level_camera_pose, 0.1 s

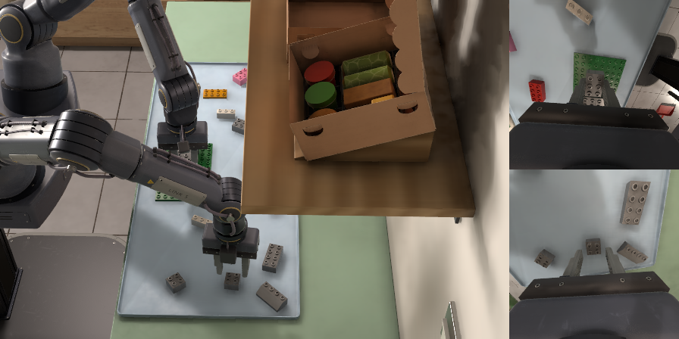R -54 1392 1034, 1 100 0, 99 0 -15, 43. L -168 1362 1312, 0 100 0, -100 0 -3, 30. Base. Camera 1449, 0 72 69, 100 1 0
R486848509501600500599500485043 L458841578500600500400500497030 B500500500

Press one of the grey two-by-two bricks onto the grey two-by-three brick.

L455849574499600500400499502000
